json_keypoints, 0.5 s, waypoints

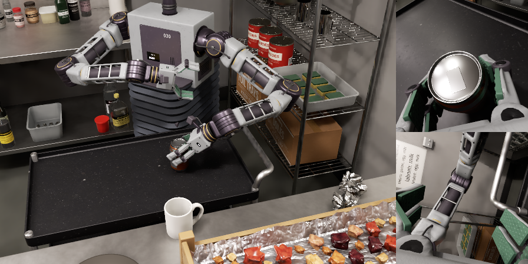R 297 287 179, -51 83 -22, 11 -19 -98, 112. L 542 345 21, 22 -73 -65, -96 -29 0, 65. Camera 1596 1050 951, -72 -42 -55, -49 87 -2
{"right": {"points": [357.8, 187.0, 204.9, 289.6, 299.4, 243.0, 304.2, 274.5, 114.3]}, "left": {"points": [515.7, 433.0, 98.1, 501.6, 333.1, 20.6, 582.7, 357.3, 20.7]}}

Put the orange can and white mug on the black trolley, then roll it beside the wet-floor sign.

{"right": {"points": [358.5, 190.8, 199.4, 289.0, 300.9, 241.9, 302.6, 280.4, 112.2]}, "left": {"points": [515.6, 433.3, 97.7, 506.1, 334.8, 20.1, 577.9, 356.3, 20.3]}}
